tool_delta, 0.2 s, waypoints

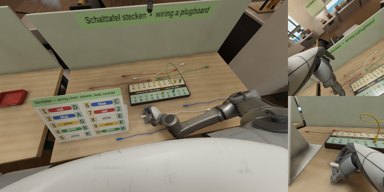R -1 693 252, -57 82 -6, -11 0 99, 11, tips 17 31 122, 18 71 124, 7 47 80, -11 44 71. L 13 136 441, 0 100 0, 18 0 -98, 73, tips 9 10 133, 16 -112 134, 6 -47 80, -11 -44 71. Base. Head -10 59. Camera 1498, 0 86 51, 100 0 0

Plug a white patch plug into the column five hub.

R498500501500500500497t501503500i500496500m500500499r500500500 L500499500500500500501t500500500i500500501m500500501r500500500 B500500500 E496499
